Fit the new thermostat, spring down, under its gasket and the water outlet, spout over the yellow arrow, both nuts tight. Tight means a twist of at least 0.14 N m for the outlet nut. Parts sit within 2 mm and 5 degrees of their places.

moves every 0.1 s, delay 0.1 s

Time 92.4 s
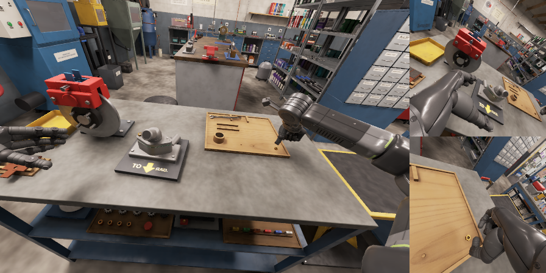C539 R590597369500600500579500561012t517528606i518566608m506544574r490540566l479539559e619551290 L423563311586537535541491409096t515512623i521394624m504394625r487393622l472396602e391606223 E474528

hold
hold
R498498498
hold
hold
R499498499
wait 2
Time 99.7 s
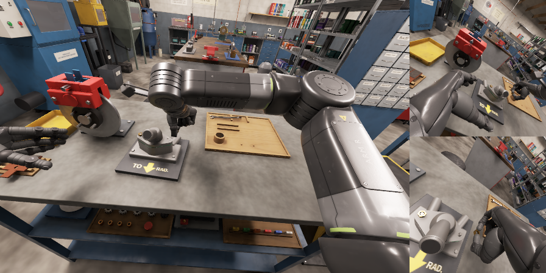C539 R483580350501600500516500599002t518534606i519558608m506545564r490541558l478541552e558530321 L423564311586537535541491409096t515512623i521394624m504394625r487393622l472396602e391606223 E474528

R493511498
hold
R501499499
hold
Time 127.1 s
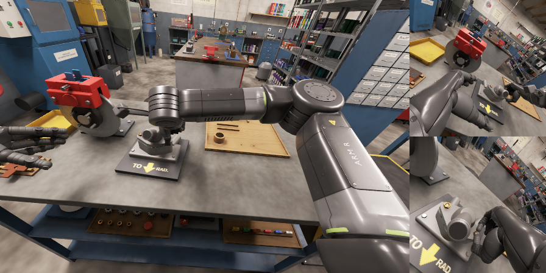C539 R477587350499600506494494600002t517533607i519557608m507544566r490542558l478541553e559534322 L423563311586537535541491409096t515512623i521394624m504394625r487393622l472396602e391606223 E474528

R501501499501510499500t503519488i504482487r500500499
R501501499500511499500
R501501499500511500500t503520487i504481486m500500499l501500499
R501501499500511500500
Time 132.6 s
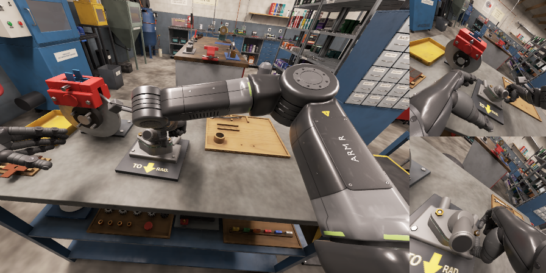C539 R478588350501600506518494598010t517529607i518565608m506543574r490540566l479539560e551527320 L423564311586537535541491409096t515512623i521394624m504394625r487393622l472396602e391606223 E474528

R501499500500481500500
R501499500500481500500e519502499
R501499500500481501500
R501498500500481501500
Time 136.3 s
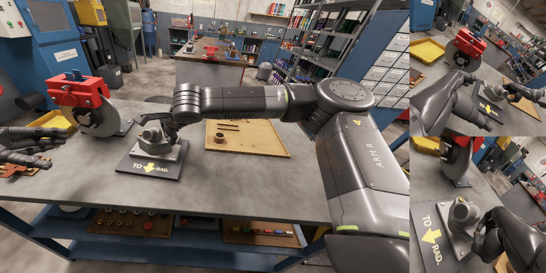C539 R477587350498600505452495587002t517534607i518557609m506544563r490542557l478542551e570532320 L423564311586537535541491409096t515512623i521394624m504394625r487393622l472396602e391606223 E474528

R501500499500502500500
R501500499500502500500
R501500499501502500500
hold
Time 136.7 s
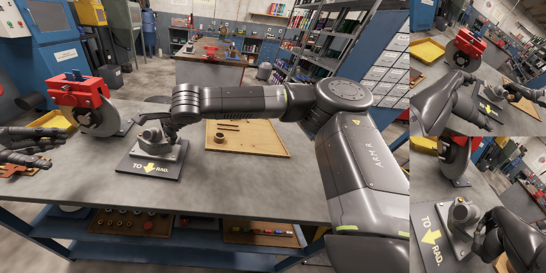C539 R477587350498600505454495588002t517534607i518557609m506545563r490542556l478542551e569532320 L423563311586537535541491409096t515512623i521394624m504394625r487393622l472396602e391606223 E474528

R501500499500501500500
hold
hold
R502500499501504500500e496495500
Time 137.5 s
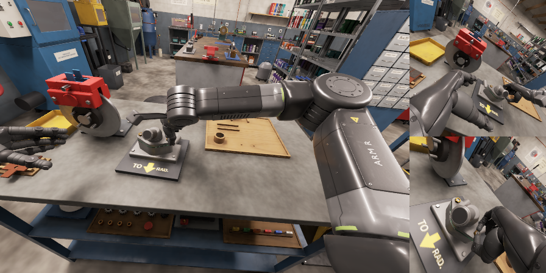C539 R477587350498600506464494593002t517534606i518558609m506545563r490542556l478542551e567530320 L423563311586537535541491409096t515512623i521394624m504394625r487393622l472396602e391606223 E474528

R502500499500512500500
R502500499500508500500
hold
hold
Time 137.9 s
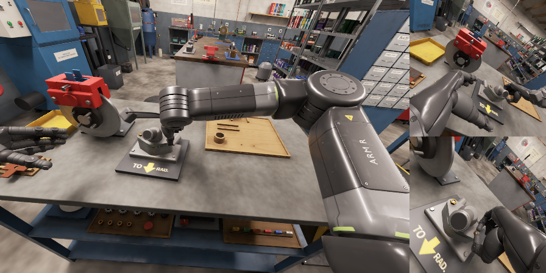C539 R477587350499600506476494597002t516534607i518558609m506545563r490542556l478542551e564529320 L423563311586537535541491409096t515512623i521394624m504394625r487393622l472396602e391606223 E474528

Rt503517491i504482488r500501500
Rt501506497i501493496
Rt500499500i500501500r500499500
Rt500498500r500499500
R502500500t500497500i500502500
Rt500497501i500503500
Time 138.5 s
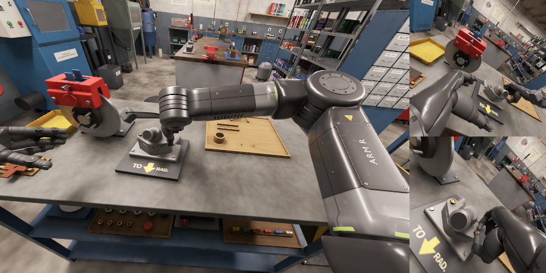C539 R477588350499600506476494597004t516533606i518559609m506545563r490542556l478542551e563529320 L423563311586537535541491409096t515512623i521394624m504394625r487393622l472396602e391606223 E474528

Rt500495501i499507500m500499502r500500501l500499501
Rt500498500i499506499m500499505r500498503
Rt501499499i500503499m500498507r500499506l501498505
Ri500500499m500499507r500499504l500499503
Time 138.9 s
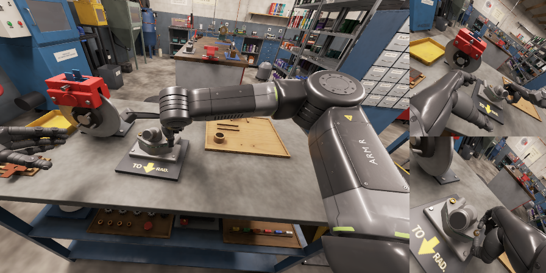C539 R478588350499600506476494597010t517530607i517565608m506544568r490540559l478541552e563529320 L423563311586537535541491409096t515512623i521394624m504394625r487393622l472396602e391606223 E474528

Rm500500506r500500503l501499506
Ri500499500r500500502
Rl501499504
Rm500500501r500500502l500500502
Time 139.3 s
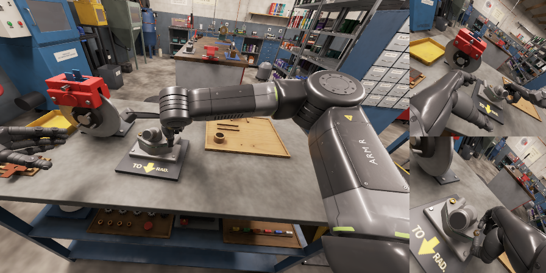C539 R478588350499600506476494597009t517530606i518564608m506543574r490540563l479539559e563529320 L423563311586537535541491409096t515512623i521394624m504394625r487393622l472396602e391606223 E474528

Rr500500502l500500501
Rr500500502
Rt500505500i500495500r500500502
R500498499
Ri501495500
Rt500501500i501495500
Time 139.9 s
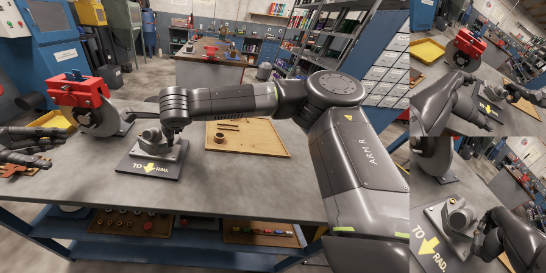C539 R477588350499600506476494597004t517533606i518561608m506543574r490540566l479539559e563529320 L423563311586537535541491409096t515512623i521394624m504394625r487393622l472396602e391606223 E474528

Rt501497500i501495500
R500499500t500497500i500497500
Rt500502498i500496497m500500499r500500499
Rm500500498r500500498l500500499
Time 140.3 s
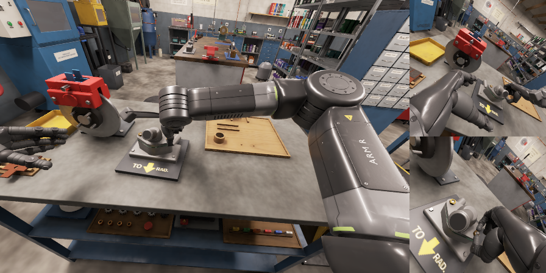C539 R477587350499600506476494597004t518532606i519557609m506543574r490540566l479539559e563529320 L423563311586537535541491409096t515512623i521394624m504394625r487393622l472396602e391606223 E474528

R501499498500501500500t501505498i501496497l500500498
R501499499i501495497m500500498r500501498
Rt500504499i501493497m500500498l500500498
Rt500505498i501493496r500501498
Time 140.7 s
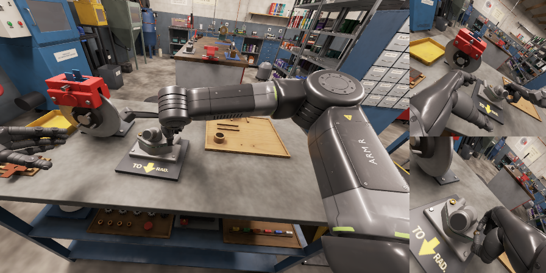C539 R477587350499600506477494597002t517534606i518558608m506543572r490540564l479539558e563529320 L423563311586537535541491409096t515512623i521394624m504394625r487393622l472396602e391606223 E474528

Rt501505498i502492496m500500498
Rt501506497r500500498l500500499
Rt501507497i502491495m500500497r499500497l501501498
hold
R500500499500501500500t500508496i501490494m500501498r500501498l500501498
Rt500509496
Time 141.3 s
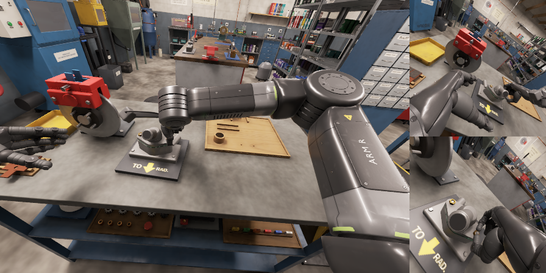C539 R477587350499600506477494597002t518534606i519557608m506543568r490541560l479540555e563529320 L423563311586537535541491409096t515512623i521394624m504394625r487393622l472396602e391606223 E474528

Rt501509495i502489493
Rt502510495i503488493
hold
Rt501511494i500488492
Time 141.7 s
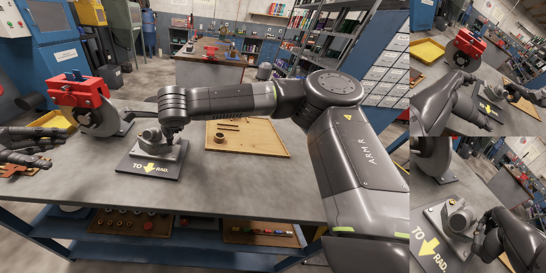C539 R477587350499600506478494597002t518534606i521557608m506544567r490542559l478541554e562529320 L423563311586537535541491409096t515512623i521394624m504394625r487393622l472396602e391606223 E474528

R500500499500501500500t501512493i495489493
hold
Rt504513493i498487492
hold
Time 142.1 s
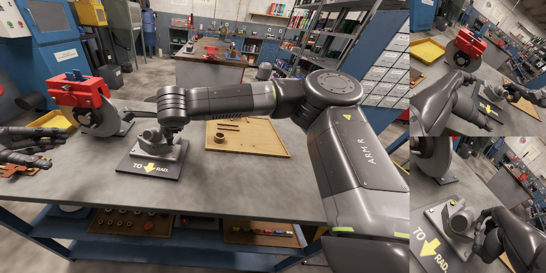C539 R477587350499600506478494597001t515534606i523556608m506544567r490542559l478541554e562529320 L423564311586537535541491409096t515512623i521394624m504394625r487393622l472396602e391606223 E474528

Rt505514492i499485491m500500499
Rt506515491i501485489r500500499
hold
Rt506516490i502483488m500500499l500500499
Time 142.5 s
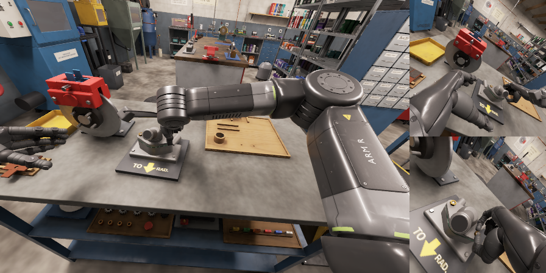C539 R477587350499600506478494597001t515534606i520557609m506544566r490542559l478541554e562529320 L423563311586537535541491409096t515512623i521394624m504394625r487393622l472396602e391606223 E474528

R503500500500504500500
R503500500500507500500
R502500500500509500500t505518489i503482487m500500499r499501499
R502500500500510500500
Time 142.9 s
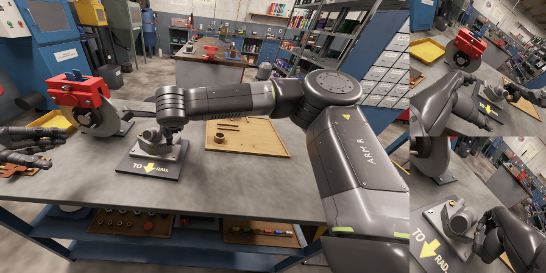C539 R477587350499600506483494598002t516534606i519557609m506544565r490542558l478541553e561529320 L423563311586537535541491409096t515512623i521394624m504394625r487393622l472396602e391606223 E474528

R502500500500510500500t506519488i504481486l501501499
R502500500500510500500
R503500500500510500500t506520487i504480485m500500499r500500499
R503500499500510500500e489497499
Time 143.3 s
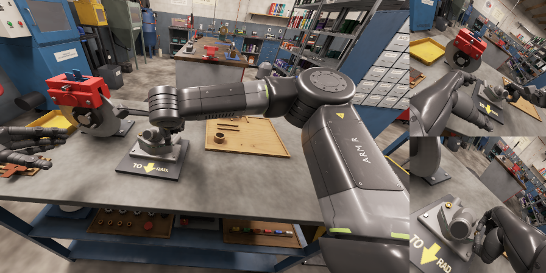C539 R477587350500600506494494600002t516534606i518557609m506544564r490543557l478542552e558528320 L423564311586537535541491409096t515512623i521394624m504394625r487393622l472396602e391606223 E474528

R503500499501508500500t506521486i505479485m500501499l500500499
R503500499501506499500
R503500499500504500500
R503500500500504500500
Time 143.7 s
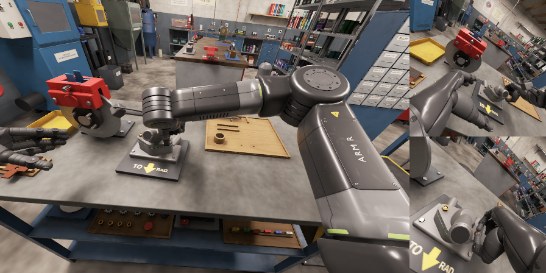C538 R477588350500600507504493600002t516534606i519558609m506545563r490543557l478542551e555528320 L423564311586537535541491409096t515512623i521394624m504394625r487393622l472396602e391606223 E474528

R503500500500504500500
R502499499500499500500
hold
hold
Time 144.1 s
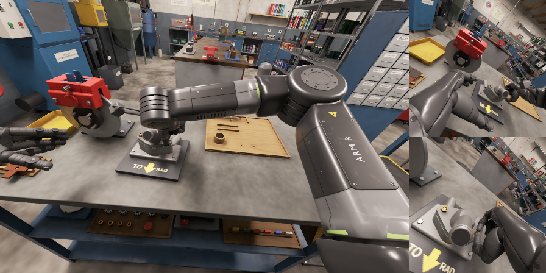C538 R477587350501600507506493600002t516534606i519558609m506545563r490543557l478542551e554528320 L423564311586537535541491409096t515512623i521394624m504394625r487393622l472396602e392606223 E474528

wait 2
Rt505517490i503483488r500501499
Rt502506497i501494497r500500499
Rt500499500i500501500r500499500
R501499500500501500500t499498500r500500501
Rt499497500i499502500
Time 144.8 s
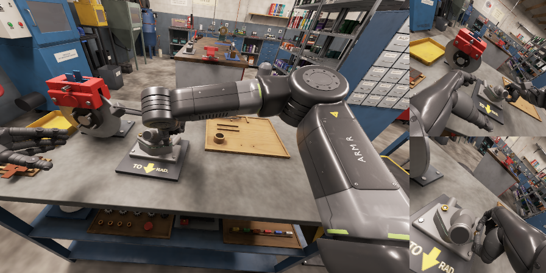C539 R477587350500600506504494600002t516534606i519558609m506545563r490542556l478542551e555528320 L423564311586537535541491409096t515512623i521394624m504394625r487393622l472396602e391606223 E474528

Rt500497500i500503500
Rt501496500i499506499m500499504r500498503l500499501
Rt501498500m500498507r500499504l501498505
Rt501499500m500498508r500500504l500499504
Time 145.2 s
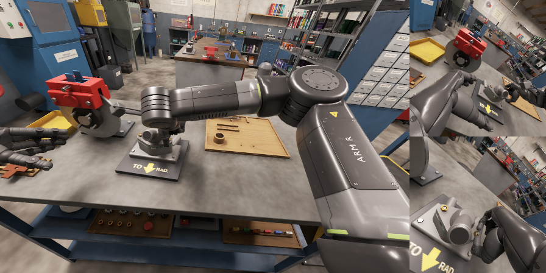C539 R477588350501600506505494600009t516530606i518562608m506544565r490542558l478541552e554528320 L423564311586537535541491409096t515512623i521394624m504394625r487393622l472396602e391606223 E474528

Rm500500506r500500504l500499503
Rm500500504r500500503l500500502
hold
Rr500500502l501500502
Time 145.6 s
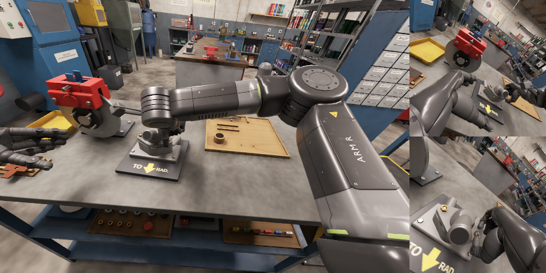C539 R477587350500600506505494600009t517530606i518565608m506543573r490541563l478540556e554528320 L423564311586537535541491409096t515512623i521394624m504394625r487393622l472396602e391606223 E474528

R501499499
Rl500500502
Rr500499501
Lm500501500
Rr500499501l501500501 Li498500500m500515500r500508501l500501501
Li496500500m500547485r500538496l502520507
Rl501499501 Li495500500m501555465r502563471l505552498
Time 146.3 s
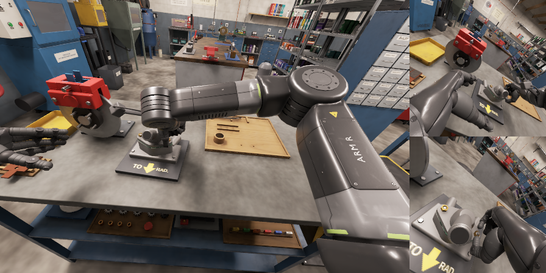C539 R477587350500600506505494600009t517530606i518565608m506543574r490541566l478540559e554528320 L423564311586537535541491409096t515512623i521394624m504398625r487395622l472396602e391606223 E474528

Lm502542453r502554450l507563471
Li498500500m502518464r502527451l505542452
Lr501505473l502514464
Ll500500482
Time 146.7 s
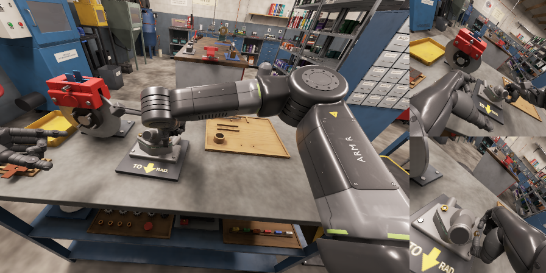C539 R477587350500600506505494600009t517530606i518565608m506543574r490540566l479539560e554528320 L423564311586537535541491409072t515512623i516396624m506455580r489460576l479462578e391606223 E474528

Lr501500498l500499495
R505491498500499502500t500494500i499505499 Lt500495501i500505501r500500498l501499496
R512478497499497506500t499489501i498511500 Lt500489501i500511501
R525468495499494511500t499486503i498515503 Lt500488501i500511501
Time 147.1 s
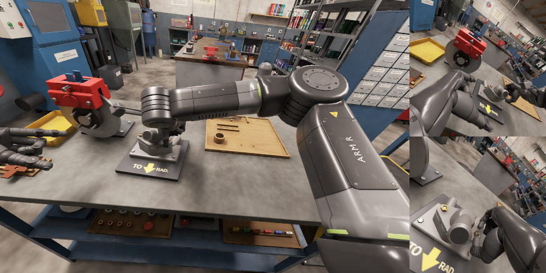C539 R477587350500600506505494600011t517529606i518565608m506543574r490540566l479539560e555528320 L423564311586537535541491409070t515511623i516396624m506457575r490460567l478461560e391606223 E474528

R540467492498492514500t497484511i498517512m500500501 Lt500489500i499512496
R551472489497491516500t499485516i499511515e580508481 Lt500490494i500513487
R557478488496491516500 Lt500488487i501514483
R556484488496491515500i500503505 L503499503499501503500t500489483i501511487
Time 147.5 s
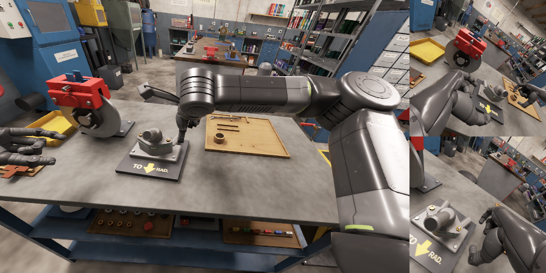C538 R492574346480598502495496600043t515507620i515587621m506543574r490540566l479539560e588530313 L423564311586537535541491409042t515494622i515417617m506457575r490460566l479461559e391606223 E474528

R552489489496492514500 L506499510497503507500t501491487i501510494
R543492492496493512500 L510498517496506512500t501489494i501510499
R533495494497495508500i500501500 L513498521495508515500t501489498i501512500
R521497496498497505500t500499500 L514498523496508517500t501488499i501505500
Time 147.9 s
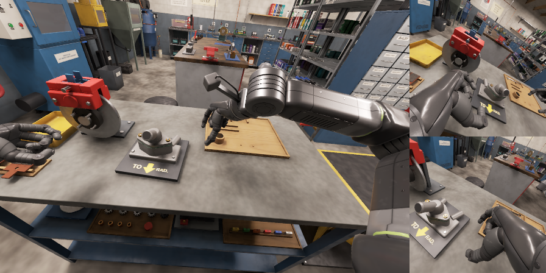C538 R509570342464593496485499599046t515505624i515589624m506543575r490540566l479539560e607539302 L425564315584545530537491408024t516482607i517429608m506457575r490460566l479461559e390602228 E474528

R509498497 L514498523496508517500i501505500
L515499523496508518500
L515500522497508518500t500501500i500501499
L515500522498508518500t500500498i501507497m500500498r500499499l500500499
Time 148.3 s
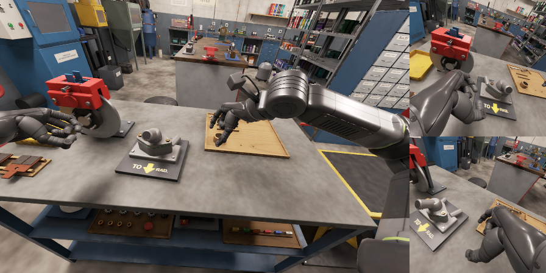C538 R514570341460591493483500599047t515504624i515589624m506543575r490540566l479539560e613543297 L430565324574565517528494404009t517470606i518436608m506457575r490460566l479461559e390591240 E474528

L515500522498509518500t500501500i500501500m500500499r500499500l500500501
L516501522499509518500t500499500i500501500l500500501
L516502522500508518500t501492498i501505498m500500499r500500498l500500499
L515503521500508518500t500499501i499499501m500500501r500501500l500500499
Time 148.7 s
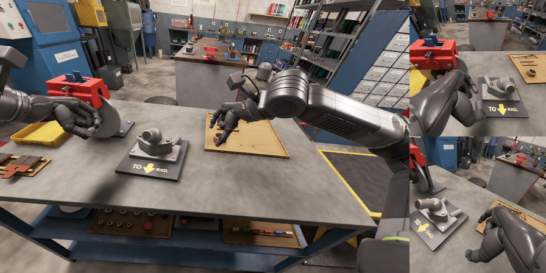C538 R514570341460591493483500599047t515504624i515589624m506543575r490540566l479539560e612543297 L436566333557582507517497402008t517471606i518439607m506457573r490459566l479461560e394581251 E474528

L515503521501508519500t500500501i499498501
L515504520501508519500r500500501l500500501
L515506519502508518500
L515507519503508517500
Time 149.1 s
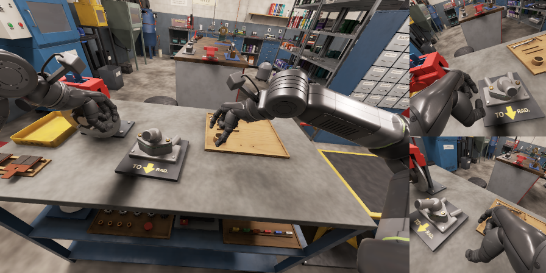C539 R514570341460591493483500599047t515504624i515589624m506543575r490540566l479539560e612543297 L442568341535594502506500400006t517469606i518438608m506457574r490460566l478461559e400573260 E474528

L514509518503509517500
L513510516503508517500
L512512514504507516500
L509513511504506512500
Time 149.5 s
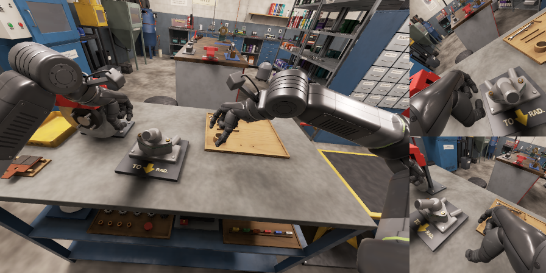C539 R514570341460591493483500599047t515504624i515589624m506543575r490540566l479539560e612543297 L446572349512599503494503400007t517469606i518438608m506457574r490460566l478461560e406568265 E474528

L506516507502504507500
L503514504
L501508501
L500501499501500500500
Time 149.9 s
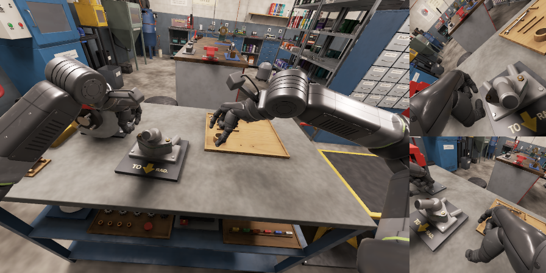C539 R514570341460591493483500599047t515504624i515589624m506543575r490540566l479539560e612543297 L449579352501600505487505401007t517469606i518438608m506457574r490460566l478461560e409569267 E474528

hold
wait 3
R499499498 L499498498
hold
hold
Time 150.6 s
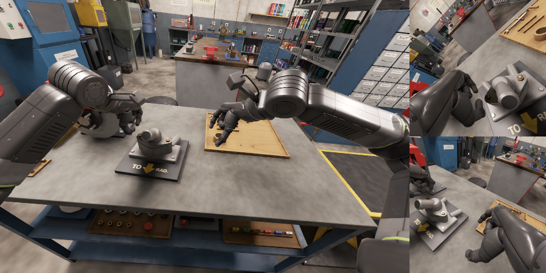C539 R514570341460591493483500599047t515504624i515589624m506543575r490540566l479539560e612543297 L449579353501600506487506401007t517469606i518438608m506457574r490460566l478461560e409570267 E474528

L500498498
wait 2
L499506499
L499513500500499500500
L498517500
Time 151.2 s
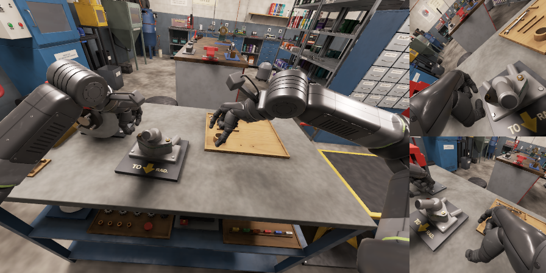C539 R514570341460591493483500599047t515504624i515589624m506543575r490540566l479539560e612543297 L449579352501600506487506401007t517469606i518438608m506457574r490460566l478461560e409570266 E474528

L499515500
L499513499
L500510499
hold
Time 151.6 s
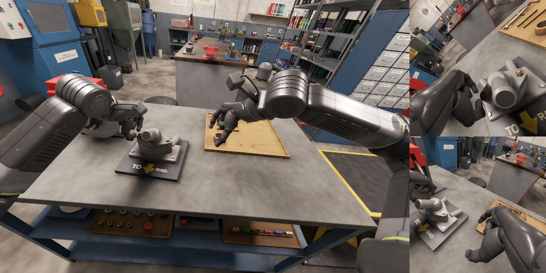C539 R514570341460591493483500599047t515504624i515589624m506543575r490540566l479539560e612543297 L449586353501600506488506401007t517469606i518438608m506457574r490460566l478461560e409574265 E474528

L499501499
hold
hold
L501499494
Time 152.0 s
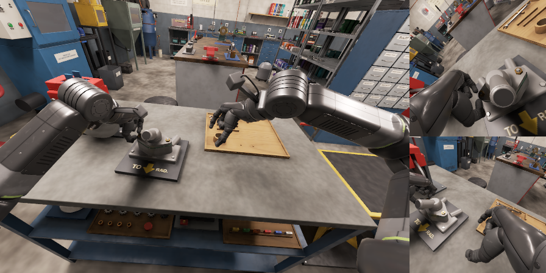C539 R514570341460591493483500599047t515504624i515589624m506543575r490540566l479539560e612543297 L449588353501600506488506401007t517469606i518438608m506457574r490460566l478461560e408575265 E474528

L503500490501500500500
L508500490
L512499495
L515499501
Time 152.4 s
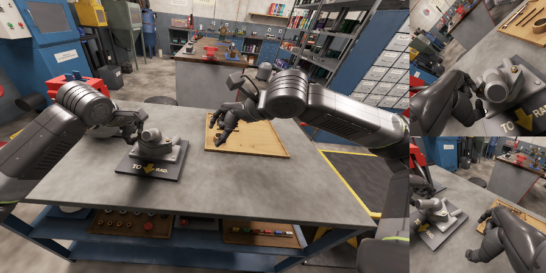C539 R514570341460591493483500599047t515504624i515589624m506543575r490540566l479539560e612543297 L450588351501600507489507401008t517469606i517435609m506457574r490460566l478461560e408576264 E474528

L513499505
L505498508i501504499
L497499510
R498499499 L490499508i500501500
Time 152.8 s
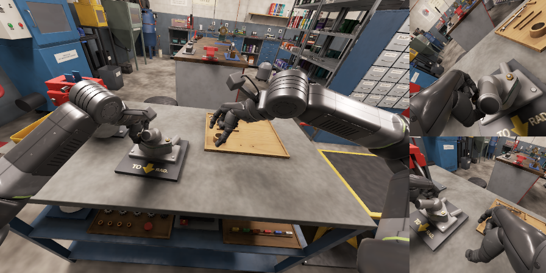C539 R514570341460591493483500599047t515504624i515589624m506543575r490540566l479539560e612543297 L454588353501600506488506401007t517469606i518438608m506457574r490460566l478461560e410575266 E474528

L486499503t500499500i500499500
L485499498
L487500493t497497499
L495500489500500500500t497497498
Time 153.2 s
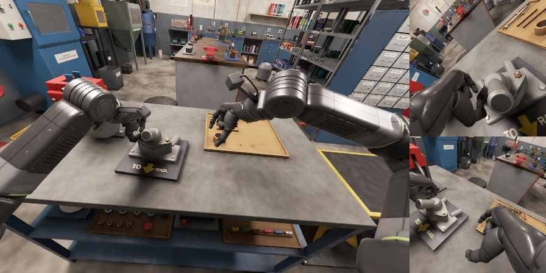C538 R514570341460591493483500599047t515504624i515589624m506543575r490540566l479539560e612543298 L449588354500600507488507401008t518470607i518437608m506457574r490460566l478461560e410575266 E474528

L502499487t499499499
L509498490e498499499
L512498495
L514499501i500503499
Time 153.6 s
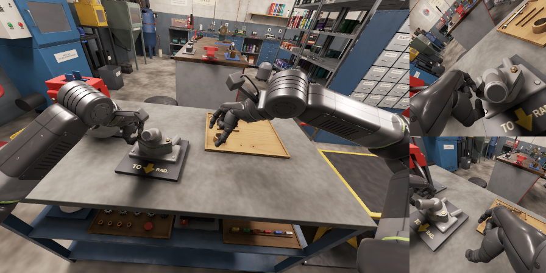C539 R514570341460591493483500599047t515504624i515589624m506543575r490540566l479539560e612543297 L450588351500600507489507401007t517468606i517434609m506457574r490460566l478461560e408576264 E474528

L512499505t501501501
L504499509i501505499
L497498510i500501500
L490499507
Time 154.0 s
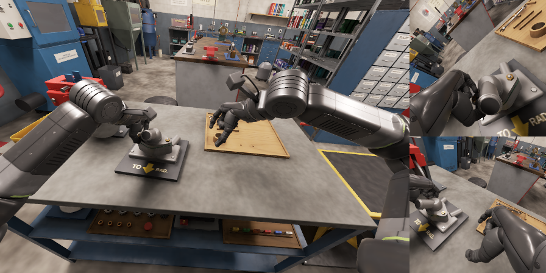C539 R514570341460591493483500599047t515504624i515589624m506543575r490540566l479539560e612543297 L454588353500600506488506401006t518469607i518438608m506457574r490460566l478461560e410575266 E474528

L486499503
L485500498t498498499
L487500493t496497498
L494501489t496497498
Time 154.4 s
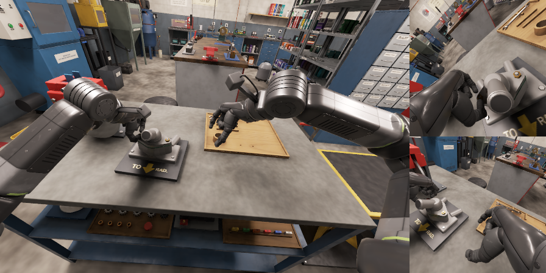C539 R514570341460591493483500599047t515504624i515589624m506543575r490540566l479539560e612543298 L449588354500600506488506401007t518469607i518438608m506457574r490460566l478461560e409575266 E474528

L502499487t499499499
L509498490
L513498495t501501501
L514499501
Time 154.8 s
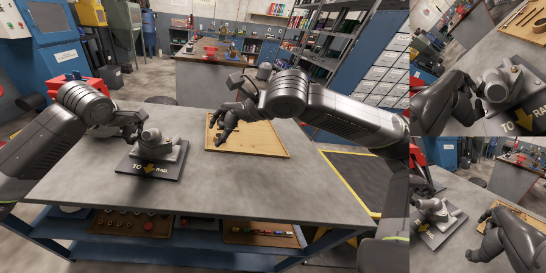C539 R514570341460591493483500599047t515504624i515589624m506543575r490540566l479539560e612543297 L451588351500600507489507401008t517468606i517434609m506457574r490460566l478461560e408576264 E474528

L512499505
L504499509i501504498
L498499510i500501499
L490499507
